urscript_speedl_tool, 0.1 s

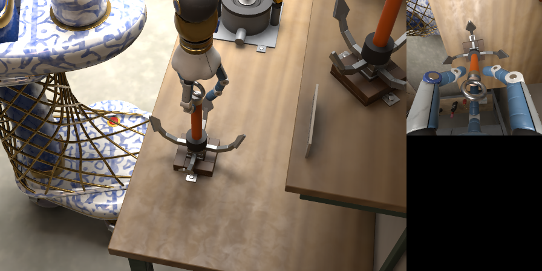R -12 906 745, 0 100 0, 63 0 -78, 37, tips 0 -26 146, 23 13 146, -23 14 146. Base. Camera 1127, 0 81 58, 100 0 0

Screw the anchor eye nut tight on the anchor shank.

speedl(in_tool([-0.003, -0.004, -0.003, -0.04, 0.00, -2.05]), a=5)
rq_move(188)
set_thumb([0.000, 0.000, 0.000])
set_index([0.000, 0.000, 0.000])
set_middle([0.000, 0.000, 0.000])
set_base([0.000, 0.000, 0.00])
